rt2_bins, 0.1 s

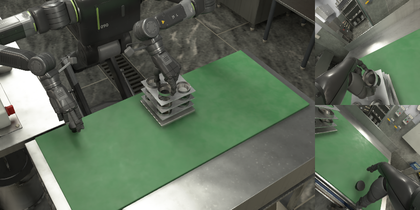R 406 -346 82, 0 0 -100, 99 13 0, 96, tips 15 -11 123, 23 102 126, 6 106 126, -10 41 66, -21 39 60. L 530 -25 169, 0 1 -100, -97 -26 0, 33, tips 15 -13 124, 16 -79 125, 6 -45 64, -10 -42 58, -21 -41 52. Base. Camera 1326 -574 1079, -58 38 -72, 54 84 1

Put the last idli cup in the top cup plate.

0 128 128 127 128 128 128 45 128 130 128 128 126 128 128 126 128 128 128 128 128 128 128 128 128 123 128 128 128 206 128 128 128 128 128 128 128 128 128 128 128 128 128 128 127 128 128 128
